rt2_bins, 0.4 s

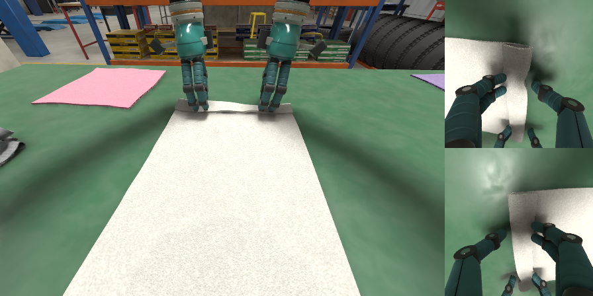R 563 -102 846, -11 12 -99, -99 6 12, 40, tips 0 -29 145, 12 28 147, -12 28 147. L 567 47 846, -13 -11 -99, 99 -8 -12, 41, tips 0 30 145, 12 -28 147, -12 -28 146. Base. Head 0 43. Camera 191 0 1038, 73 0 -68, 0 -100 0

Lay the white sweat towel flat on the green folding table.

0 128 128 124 128 128 128 174 128 128 128 128 128 128 128 128 128 128 127 124 128 128 128 173 128 128 128 128 128 127 128 128 128 128 128 128 128 128
